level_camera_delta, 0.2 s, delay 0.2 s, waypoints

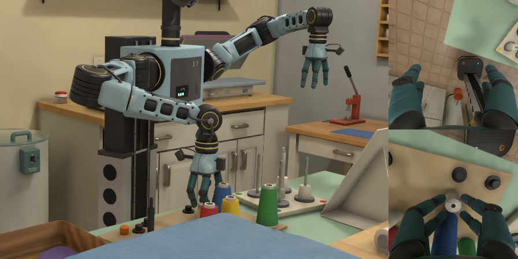R 42 473 1480, 0 100 0, 49 0 87, 25, tips 19 -21 131, 19 21 131, -19 21 131, -19 -21 131. L 417 209 2009, 0 100 0, -49 0 -87, 112, tips 19 66 131, 19 -66 131, -19 -66 131, -19 66 131. Base. Camera 524, 1 19 98, 100 -3 0

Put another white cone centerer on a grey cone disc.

R500507500500500500501t500500500i500501500m500500500 L500500501500500500500 B500501500
